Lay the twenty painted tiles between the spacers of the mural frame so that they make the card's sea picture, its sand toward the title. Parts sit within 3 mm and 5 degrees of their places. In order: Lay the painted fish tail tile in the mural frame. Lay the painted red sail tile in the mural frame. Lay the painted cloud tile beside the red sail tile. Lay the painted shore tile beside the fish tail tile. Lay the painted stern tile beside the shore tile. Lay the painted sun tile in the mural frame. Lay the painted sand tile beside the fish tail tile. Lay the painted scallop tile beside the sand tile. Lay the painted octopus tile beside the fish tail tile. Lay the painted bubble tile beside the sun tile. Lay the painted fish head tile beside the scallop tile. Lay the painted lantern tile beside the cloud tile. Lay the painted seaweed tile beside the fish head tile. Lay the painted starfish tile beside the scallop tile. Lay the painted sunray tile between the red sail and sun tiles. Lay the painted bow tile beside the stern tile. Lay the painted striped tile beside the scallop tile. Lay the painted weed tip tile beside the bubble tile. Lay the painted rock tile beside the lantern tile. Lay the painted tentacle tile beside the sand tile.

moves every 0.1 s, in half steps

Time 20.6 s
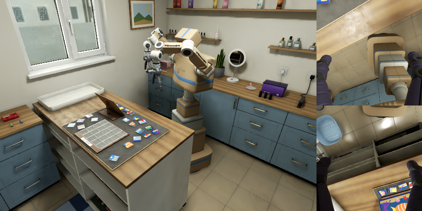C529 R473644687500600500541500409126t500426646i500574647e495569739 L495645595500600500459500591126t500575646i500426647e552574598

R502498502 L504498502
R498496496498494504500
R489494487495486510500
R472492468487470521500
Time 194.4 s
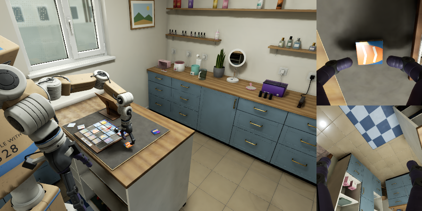C529 R452610335528596506479500598126t500426646i500574647e395550293 L450701491500600500430500572053t500535633i500466634e411605515

L498530500
L498530500
L498524500
L498516498
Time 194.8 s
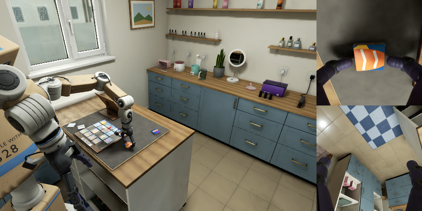C529 R452610335528596506479500598126t500426646i500574647e395550293 L450707491500600500430500572053t500535633i500466634e412607514

L496510498t500494497i500505497
L498506498
hold
Lt500500501i500503499
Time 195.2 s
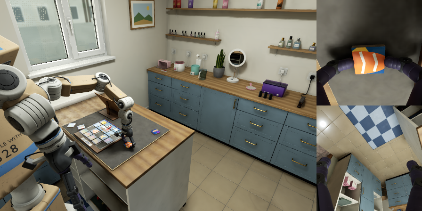C529 R452610335528596506479500598126t500426646i500574647e395550293 L450708491500600500430500572046t500531631i500469631e413608514

Lt500500501i500504499
L498498500t500499500i500505499
L498494500t500497498i500505498
L498486498t500496497
L496478498i500504499
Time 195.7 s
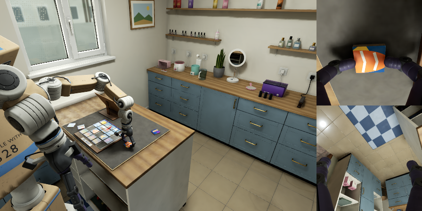C529 R452610335528596506479500598126t500426646i500574647e395550293 L450707491500600500430500572043t500531630i500471631e412607514

L488474503500512500500t500494498i500507498
L478474507500530500500i500508498
L463474514500556500500t500493498i500510497
L447478521500580500500i500511496
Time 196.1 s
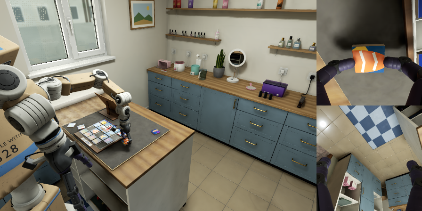C529 R452610335528596506479500598126t500426646i500574647e395550293 L446701493500600500449500586043t500530630i500470631e407604518

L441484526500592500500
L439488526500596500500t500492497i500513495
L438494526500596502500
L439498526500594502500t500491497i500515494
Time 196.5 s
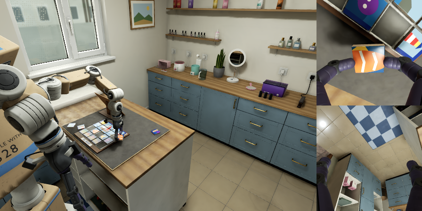C529 R452610335528596506479500598126t500426646i500574647e395550293 L433698499500600500515500599043t500530630i500470631e396600524

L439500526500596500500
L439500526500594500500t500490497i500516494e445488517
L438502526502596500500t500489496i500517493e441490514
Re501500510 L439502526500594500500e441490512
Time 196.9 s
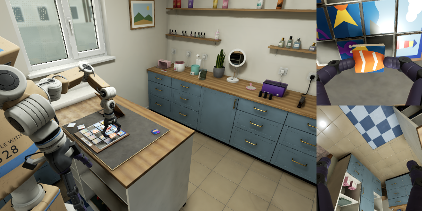C529 R452611335528596506479500598126t500426646i500574647e395551294 L421698505500600500576500565042t500530631i500471631e383598528

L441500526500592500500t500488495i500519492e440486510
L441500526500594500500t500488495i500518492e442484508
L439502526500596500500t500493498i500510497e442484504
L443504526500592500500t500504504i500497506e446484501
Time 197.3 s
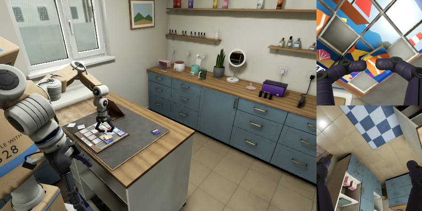C529 R452610335528596506479500598126t500426646i500574647e395551294 L408698511500600500600500500010t500516625i500490623e370594529

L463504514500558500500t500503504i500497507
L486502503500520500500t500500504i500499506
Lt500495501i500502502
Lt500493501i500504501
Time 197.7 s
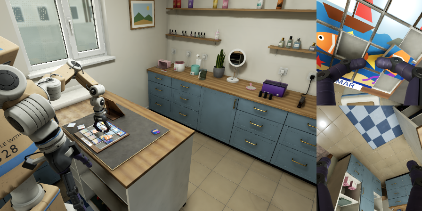C529 R452611335528596506479500598126t500426646i500574647e395551293 L403698513500600500597500474012t500517630i500488631e366593529

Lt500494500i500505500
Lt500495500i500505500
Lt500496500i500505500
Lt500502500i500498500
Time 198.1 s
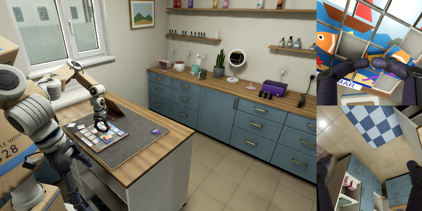C529 R452610335528596506479500598126t500426646i500574647e395551293 L403698513500600500597500474000t500510630i500493631e366593529

L500502498500496500500t500515501i500482500
L502500496500490500500t500524502i500472503
L507500492500478500500
L511500487500466500500t500511502
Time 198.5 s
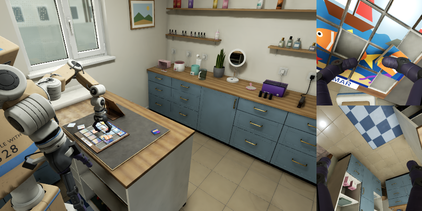C529 R452610335528596506479500598126t500426646i500574647e395551293 L405698512500600500599500483043t500531632i500471633e367593529

L513502487500460500500t500504501
L515502487500458500500
L515502487502458500500
L515502485502458500500
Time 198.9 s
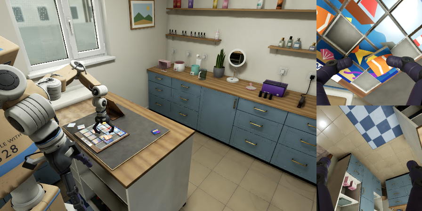C529 R452610335528596506479500598126t500426646i500574647e395551293 L408698510500600500599500514052t500535633i500466634e372594529

L515502485500458500500
L515500487500456498500
L515502487500458498500
L515506487500460500500
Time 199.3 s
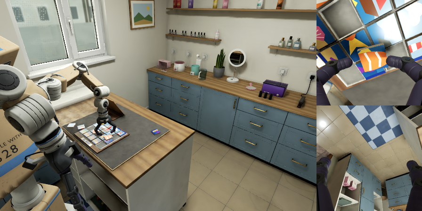C529 R452610335528596506479500598126t500426646i500574647e395551293 L412698507500600500590500544052t500535633i500466634e376595529

L511508489500468500500
L505506492500478500500
L502504496500490500500
hold
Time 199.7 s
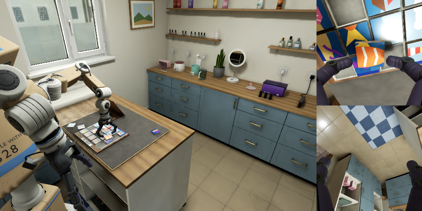C529 R452610335528596506479500598126t500426646i500574647e395551293 L414699505500600500581500559052t500535633i500466634e379596529

hold
L498504498500498500500
L500508498
L498516500
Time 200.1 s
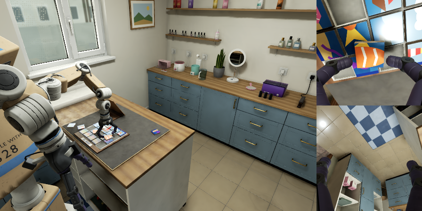C529 R452610335528596506479500598126t500426646i500574647e395551293 L414700505500600500580500560052t500535633i500466634e379596529

L498522500
L498518498
L498512498t500494497i500505497
hold
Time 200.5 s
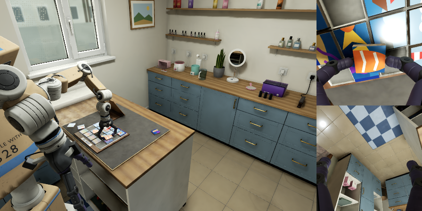C529 R452610335528596506479500598126t500426646i500574647e395551293 L414703505500600500580500560047t500532632i500468632e381597528

hold
L498502498t500500501i500504499
Lt500500501
L498500498t500499500i500504499
L498494498t500497498i500505498
L498486498t500497497
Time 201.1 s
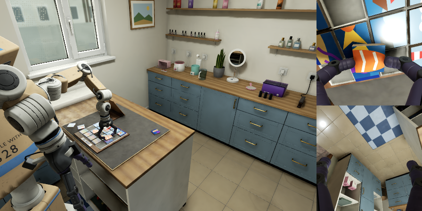C529 R452610335528596506479500598126t500426646i500574647e395551293 L414703505500600500580500560043t500530631i500471631e381597528

L496480500t500494497i500506498
L492480502500510500500i500507498
L486484505500524500500i500509497e470496504
L477490511500548500500t500494498i500510497
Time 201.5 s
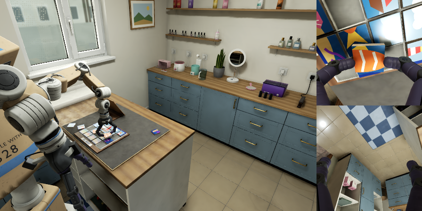C529 R452610335528596506479500598126t500426646i500574647e395551293 L413698506500600500585500553043t500530630i500471631e377596529

L465498518500568500500t500493498i500511496
L459502521500576500500i500512496
L461502520500576500500
L461502520500576500500t500491497i500514495e458492501
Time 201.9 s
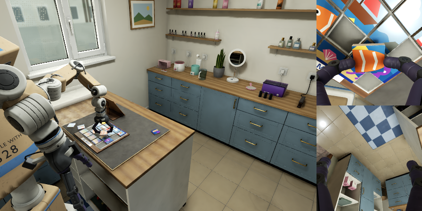C529 R452610335528596506479500598126t500426646i500574647e395551293 L406698510500600500600500502043t500530631i500471631e369593529

L459502523500578500500
L461506522500580498500t500490496i500515494
L461512520500574498500
L471516516500558500500t500489495i500517493
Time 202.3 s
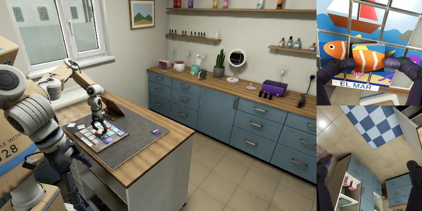C529 R452610335528596506479500598126t500426646i500574647e395551293 L397699515500600500585500448043t500530631i500471631e361591529

L481516509502536500500
L492510502502516500500t500488495i500519492
L496504500500506500500
L498502498t500487494i500520491
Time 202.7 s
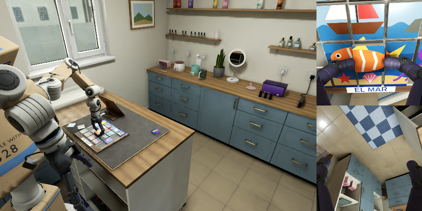C529 R452610335528596506479500598126t500426646i500574647e395551293 L395701517500600500575500434042t500530631i500471631e361591529

hold
Lt500486494i500522490
hold
L498502498t500485493i500523489
hold
L498502498t500484493i500525488
hold
Lt500483492i500526487
hold
L498504498t500481491i500527486
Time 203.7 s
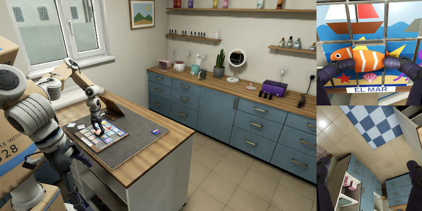C529 R452610335528596506479500598126t500426646i500574647e395551293 L395701517500600500575500434042t500530631i500471631e361591529

L498510496
L498514496i500529485
L498514498t500480490i500530484
L498512498
